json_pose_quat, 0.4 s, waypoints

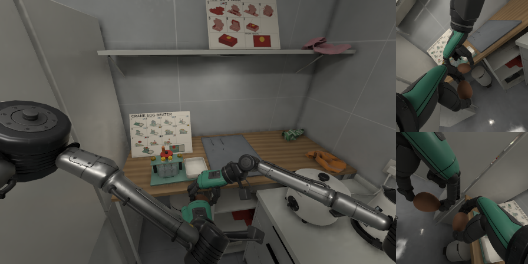R 476 -16 1054, 3 20 -98, 13 97 20, 49, tips 15 14 125, 24 77 125, 6 78 125, -10 43 55, -22 42 51. L 378 -13 1067, 20 3 -98, -97 -12 -21, 49, tips 15 -15 125, 23 -80 125, 6 -77 125, -10 -43 56, -22 -41 51. Base. Head 0 28. Camera 93 -1 1534, 88 0 -47, 0 -100 0
{"right": {"position": [0.476, -0.016, 1.054], "rotation": [0.008, 0.067, 0.992, 0.103], "gripper": 0.049, "thumb": [0.015, 0.014, 0.125], "index": [0.024, 0.077, 0.125], "middle": [0.006, 0.078, 0.125], "ring": [-0.010, 0.043, 0.055], "little": [-0.022, 0.042, 0.051]}, "left": {"position": [0.378, -0.013, 1.067], "rotation": [0.079, -0.745, 0.659, -0.068], "gripper": 0.049, "thumb": [0.015, -0.015, 0.125], "index": [0.023, -0.080, 0.125], "middle": [0.006, -0.077, 0.125], "ring": [-0.010, -0.043, 0.056], "little": [-0.022, -0.041, 0.051]}, "base": [0.000, 0.000, 0.000], "head": [-0.001, 0.488]}

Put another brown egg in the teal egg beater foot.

{"right": {"position": [0.476, -0.015, 1.055], "gripper": 0.034, "thumb": [0.016, 0.027, 0.123], "index": [0.023, 0.071, 0.125], "middle": [0.006, 0.072, 0.124], "ring": [-0.010, 0.042, 0.056]}, "left": {"position": [0.377, -0.012, 1.067], "gripper": 0.034, "thumb": [0.015, -0.026, 0.123], "index": [0.022, -0.076, 0.125], "middle": [0.006, -0.070, 0.124], "ring": [-0.011, -0.042, 0.056], "little": [-0.021, -0.041, 0.051]}, "base": [0.074, -0.001, 0.012]}
